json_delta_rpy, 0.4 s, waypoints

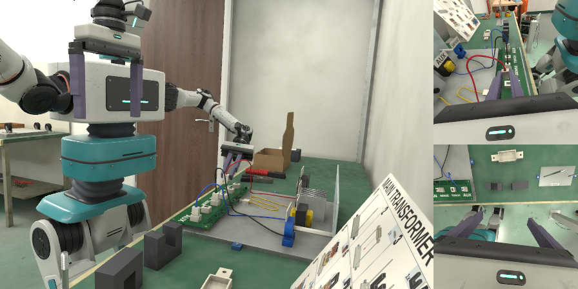R 305 -215 330, 0 0 -100, 0 -100 0, 128. L 310 293 99, 18 -85 -50, -97 -25 7, 20. Base. Camera 830 -628 364, -52 84 -15, 85 53 4

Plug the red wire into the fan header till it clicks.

{"right": {"position": {"x": -0.1, "y": -0.2, "z": 0.0}}, "left": {"position": {"x": -5.0, "y": -4.6, "z": -16.4}, "rotation": {"roll": -2.9, "pitch": -4.6, "yaw": -4.1}, "grip": 0.00}, "base": {"forward": -0.2, "left": 0.0, "turn_left": 0.0}}
